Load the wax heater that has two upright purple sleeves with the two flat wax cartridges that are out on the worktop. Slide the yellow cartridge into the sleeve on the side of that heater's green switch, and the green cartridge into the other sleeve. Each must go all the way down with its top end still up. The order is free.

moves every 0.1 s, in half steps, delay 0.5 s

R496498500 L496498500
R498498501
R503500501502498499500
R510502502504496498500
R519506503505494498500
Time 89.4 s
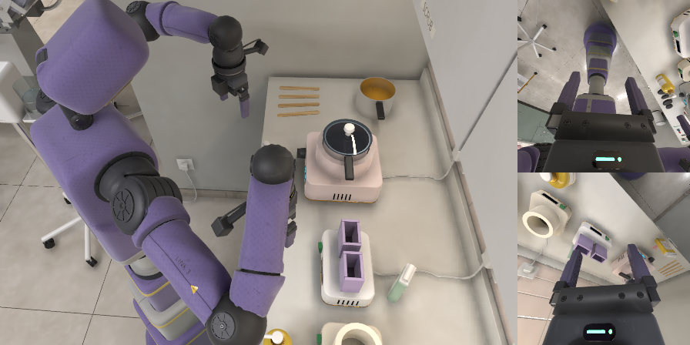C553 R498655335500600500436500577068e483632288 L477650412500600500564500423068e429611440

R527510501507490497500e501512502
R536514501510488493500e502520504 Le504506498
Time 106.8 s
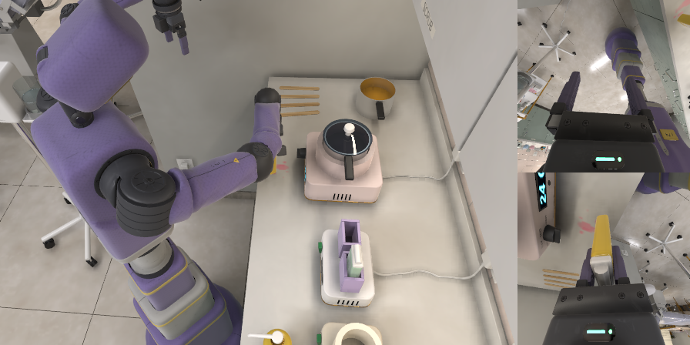C553 R497703426500600500409500458023e487650371 L437650473500600500564500423068e385619455

R558468410498524501500
R559474408500522500500
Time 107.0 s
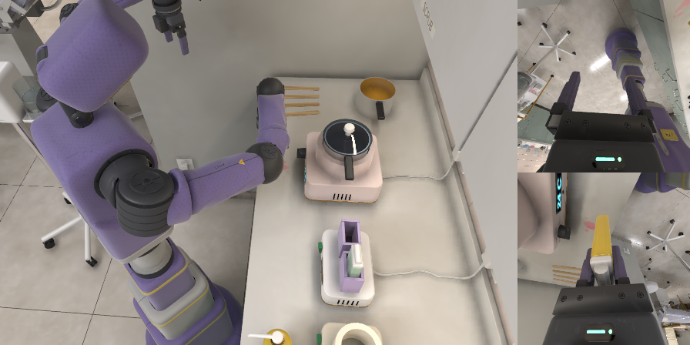C553 R499693422500600500407501462023e492646367 L437650473500600500564500423068e385619455

R559478408500522500500
R559478408498524501500
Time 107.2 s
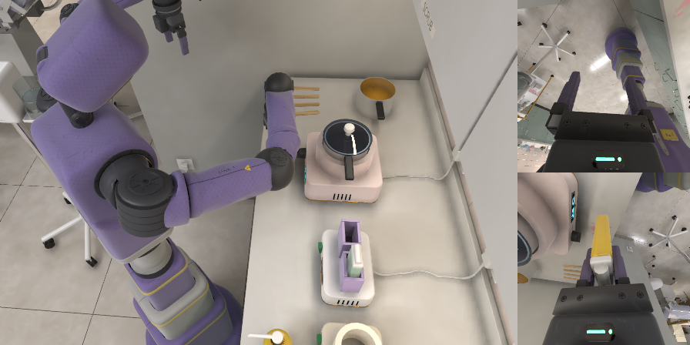C553 R504685415500600501405500468023e497642360 L437650472500600500564500423068e385619455

R560476409498522501500
R560476409499520498500
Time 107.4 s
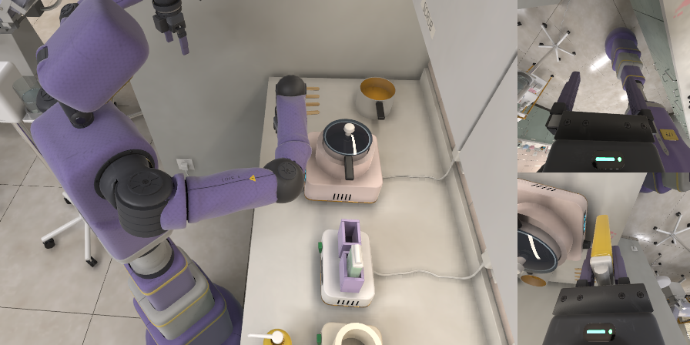C553 R510681406500600500403500477023e501641352 L437649472500600500564500423068e385619455

R559478408499520498500
R558478410500516500500
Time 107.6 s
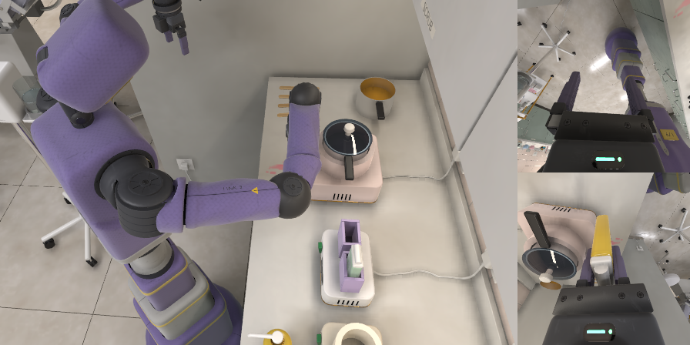C553 R517678396500600501401500485023e503639343 L437650472500600500564500423068e385619455

R554482416500512500500
R545496429
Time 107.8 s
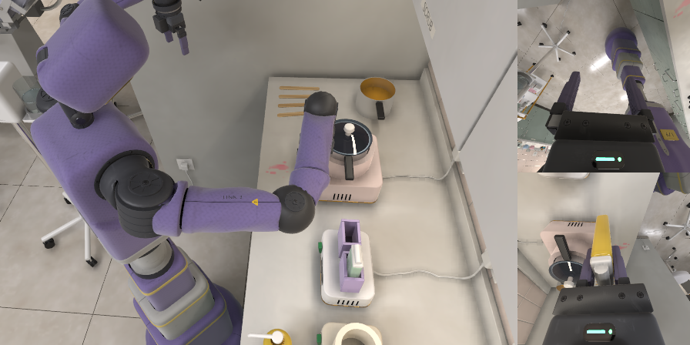C553 R524676386499600500400499494023e504638335 L437649472500600500564500423068e385619455

R534512445
R518524468
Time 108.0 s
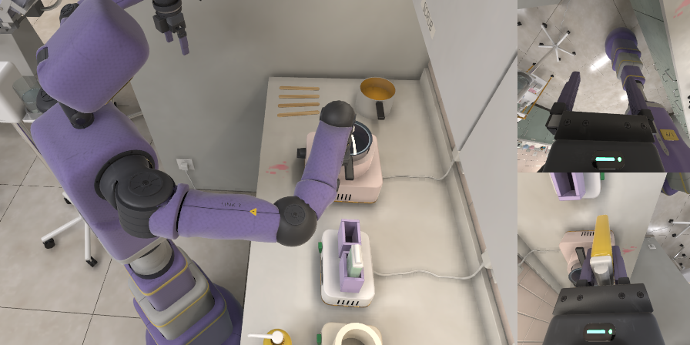C553 R531674376500600500400500501023e504637329 L437649472500600500564500423068e385619455

R506526484
R499516494
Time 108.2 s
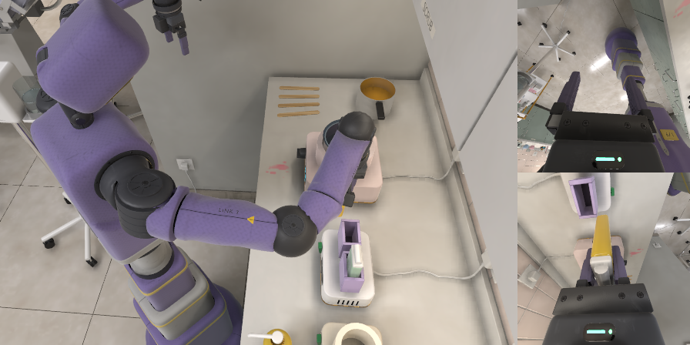C553 R538671364499600500400499508023e503635322 L437649472500600500564500423068e385619455

hold
hold
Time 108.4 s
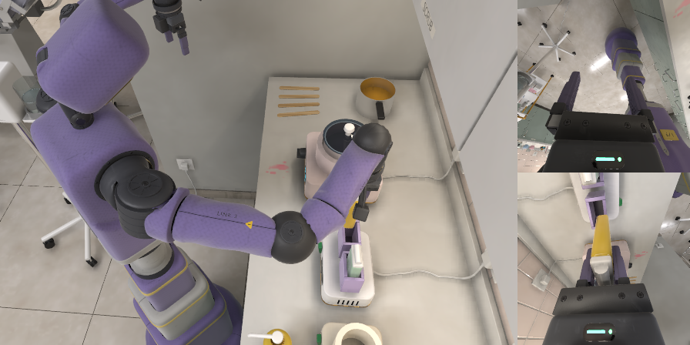C553 R542672360499600501400499508023e503634320 L437649472500600500564500423068e385619455

hold
hold
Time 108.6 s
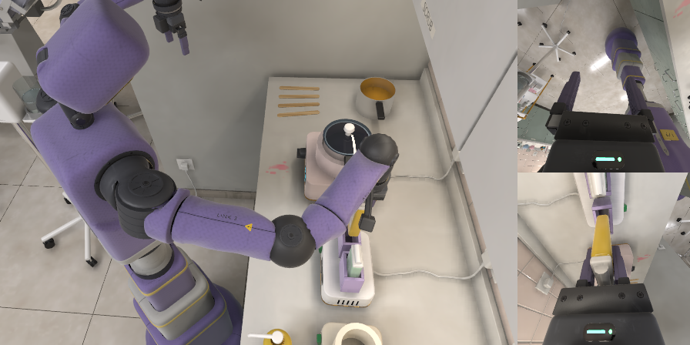C553 R544675357499600500400499508023e502635319 L437649472500600500564500423068e385619455

hold
R495498502
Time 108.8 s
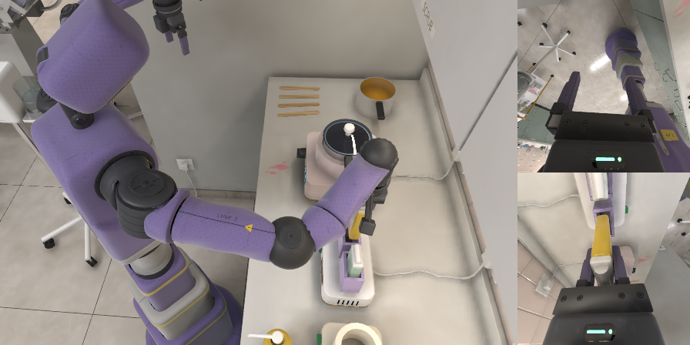C553 R544676357500600500400500508023e502636319 L437649472500600500564500423068e385619455

hold
hold
R496498500
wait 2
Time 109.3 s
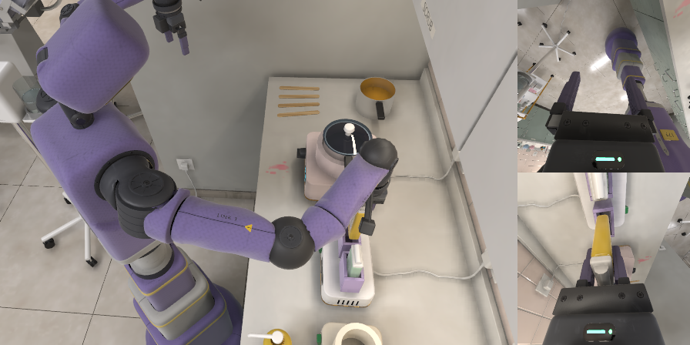C553 R544676356500600500400500508023e502636319 L437649472500600500564500423068e385619455

R496506500
R495516502498500501500
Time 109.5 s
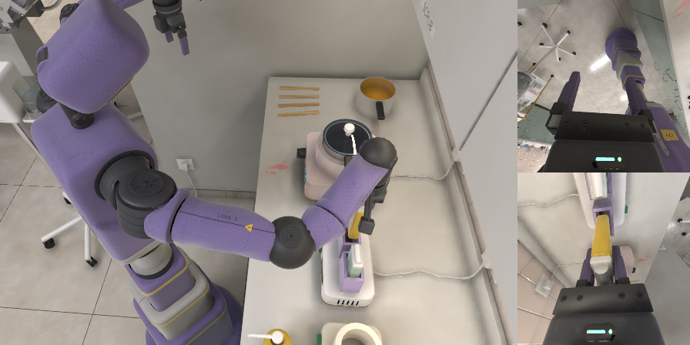C553 R544676357500600500400500508023e502636319 L437649472500600500564500423068e385619455

R496524502
R497530499
R495542498e501510506
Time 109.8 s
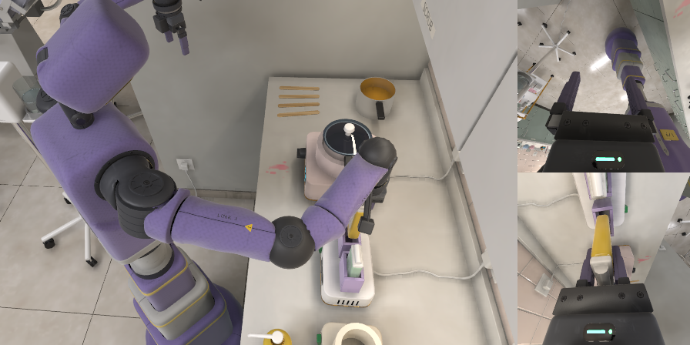C553 R544676357500600500400500508023e502636319 L437649472500600500564500423068e385619455

R495550498
R497552499
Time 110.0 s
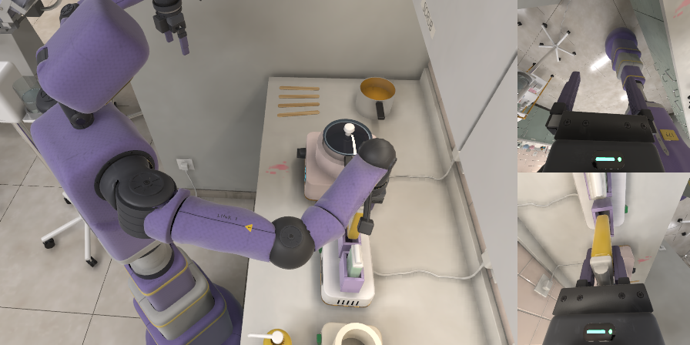C553 R543678357500600500400500508023e502636319 L437649472500600500564500423068e385619455

R497550499
R497538497
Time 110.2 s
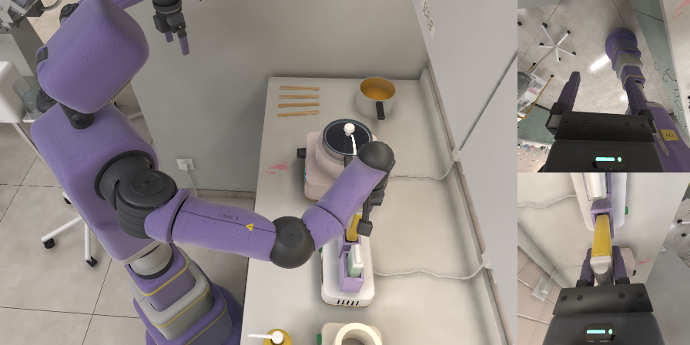C553 R544681358499600499400499508023e502637320 L437649472500600500564500423068e385619455

R495526498
R495514498
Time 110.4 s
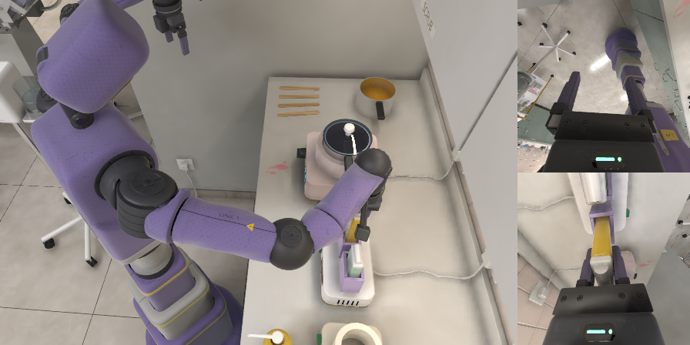C553 R543686358499600499400499508023e502639319 L437649472500600500564500423068e385619455

R497506499499500498520
R497502499
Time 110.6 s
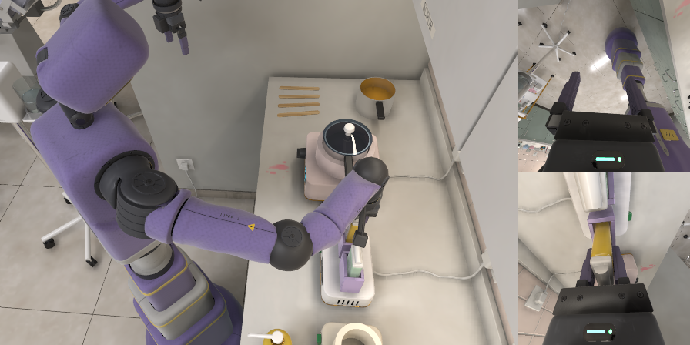C553 R543693358499600499400499508023e502641320 L437649472500600500564500423068e385619455

R497502499500500500500
hold
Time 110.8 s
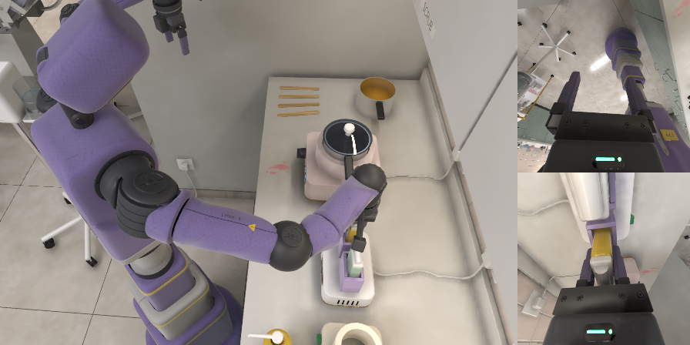C553 R543697357499600499400499508023e501642320 L437649472500600500564500423068e385619455

hold
hold
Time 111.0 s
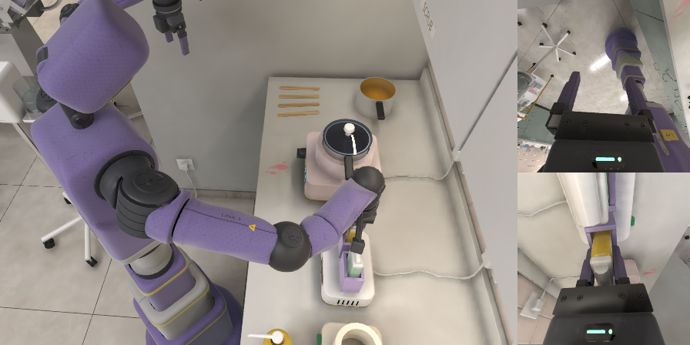C553 R543698357499600499400499508023e501643320 L437649472500600500564500423068e385619455

hold
hold
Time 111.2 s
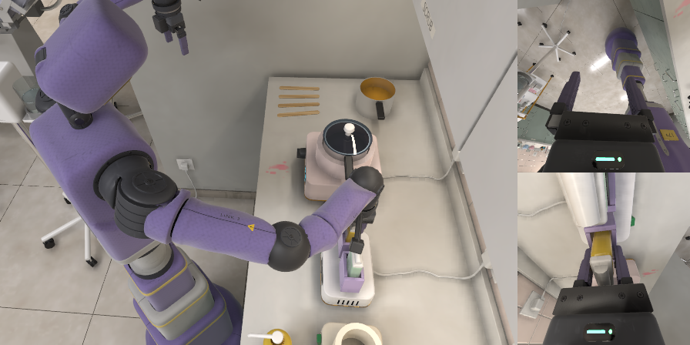C553 R543698358500600499400500508036e501643321 L437649472500600500564500423068e385619455

R497480499
R497460499
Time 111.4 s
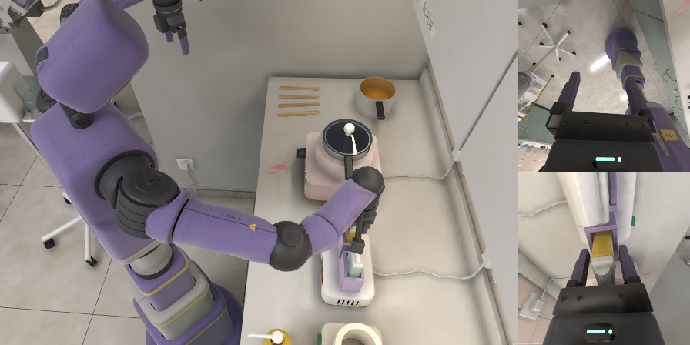C553 R543699358499600499400500508043e501644321 L437650472500600500564500423068e385619455

R497446499
R497436499500500500524
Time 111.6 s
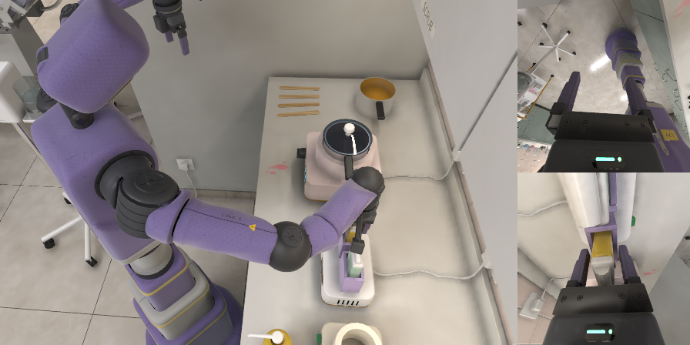C553 R543699358500600499400500508043e501643321 L437649472500600500564500423068e385619455

R497430499
R496432500
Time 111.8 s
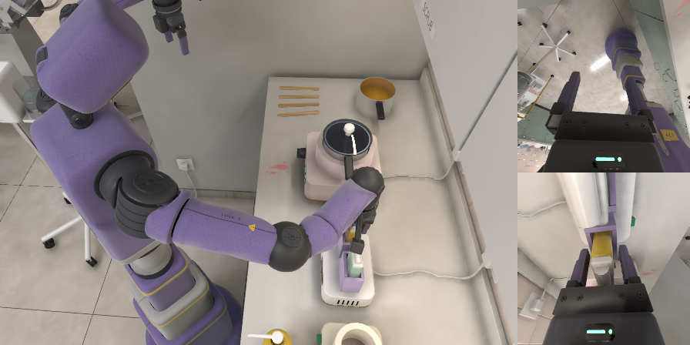C553 R543698357499600499400500508043e501643321 L437649472500600500564500423068e385619455

R496444500
R497462499
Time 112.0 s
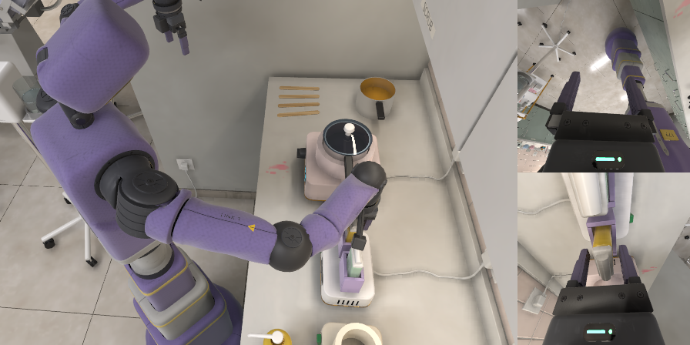C553 R543693358500600499400500508043e501642320 L437649472500600500564500423068e385619455

R497480499
hold
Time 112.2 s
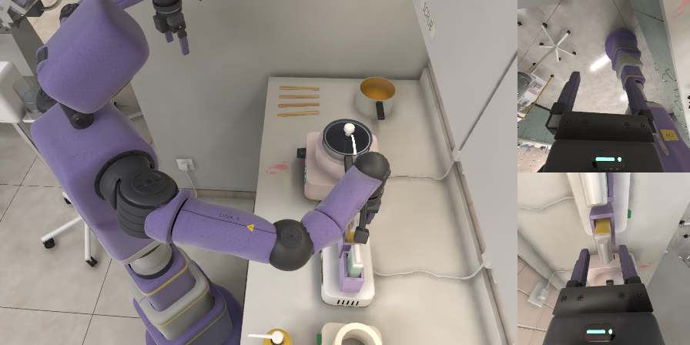C553 R543685358500600499400500508044e502639319 L437649472500600500564500423068e385619455

hold
hold
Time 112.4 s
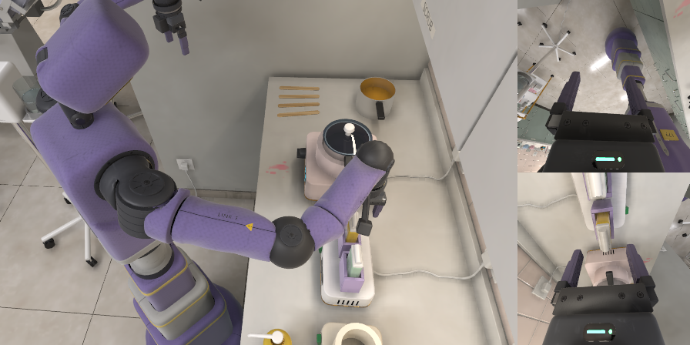C553 R543678358500600499400500508067e502637319 L437649472500600500564500423068e385619455

hold
hold
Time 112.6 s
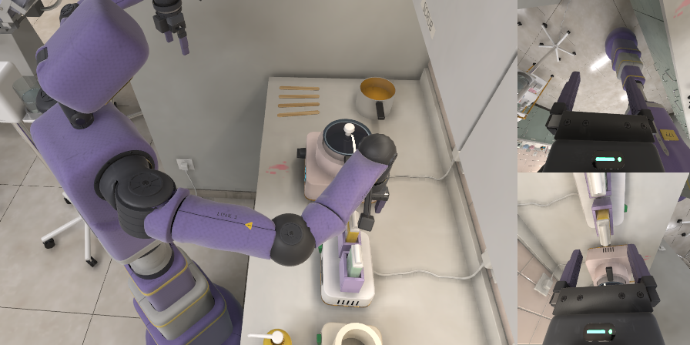C553 R544675358500600499400500508067e502635320 L437649472500600500564500423068e385619455

hold
hold
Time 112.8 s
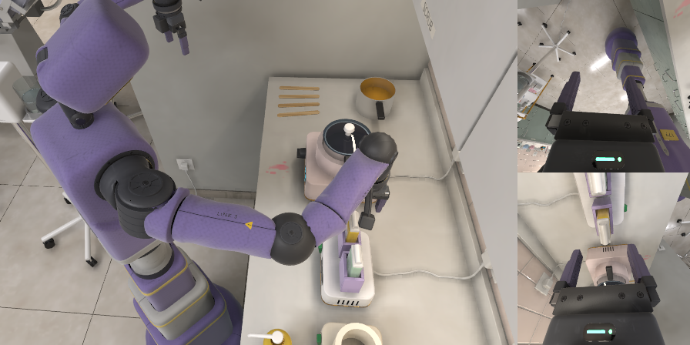C553 R544674358500600499400500508067e502635320 L437649472500600500564500423068e385619455

hold
hold
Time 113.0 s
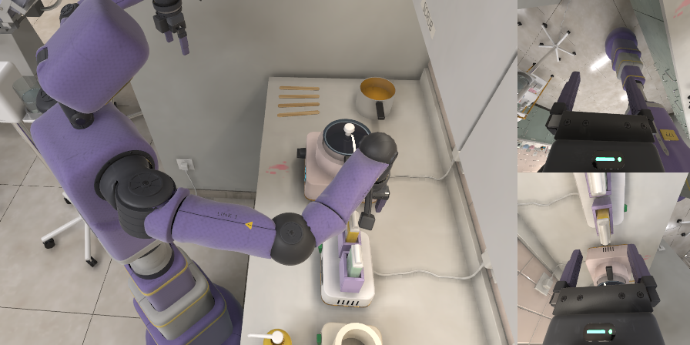C553 R544675358499600499400500508067e502635320 L437649472500600500564500423068e385619455

hold
hold
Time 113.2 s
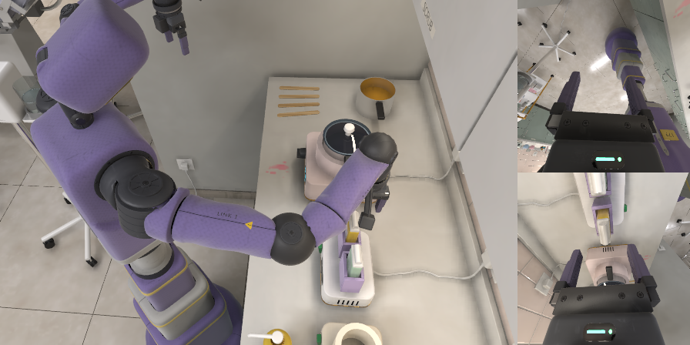C553 R544675358499600499400500508067e502635320 L437649472500600500564500423068e385619455

hold
hold
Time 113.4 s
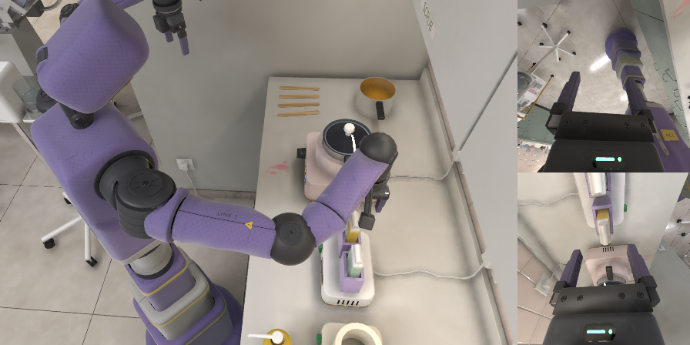C553 R544675358499600499400500508067e502635320 L437649472500600500564500423068e385619455

done
